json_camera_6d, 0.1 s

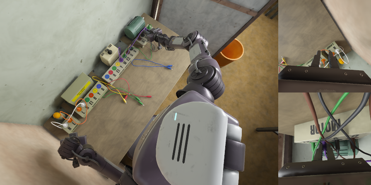R 57 -468 1209, -55 -56 63, -80 57 -19, 11. L -324 247 839, -21 13 97, -97 12 -23, 24. Base. Camera 1939, 5 -25 -97
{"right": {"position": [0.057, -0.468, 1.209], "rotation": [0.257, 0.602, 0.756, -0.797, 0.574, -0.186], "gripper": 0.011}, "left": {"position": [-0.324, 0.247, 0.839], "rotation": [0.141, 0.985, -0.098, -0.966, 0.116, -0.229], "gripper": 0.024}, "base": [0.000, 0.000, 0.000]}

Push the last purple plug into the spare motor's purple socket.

{"right": {"position": [0.058, -0.466, 1.214], "rotation": [0.274, 0.617, 0.738, -0.797, 0.575, -0.185], "gripper": 0.000}, "left": {"position": [-0.324, 0.246, 0.840], "rotation": [0.141, 0.985, -0.100, -0.967, 0.116, -0.229], "gripper": 0.024}, "base": [0.000, 0.000, 0.000]}
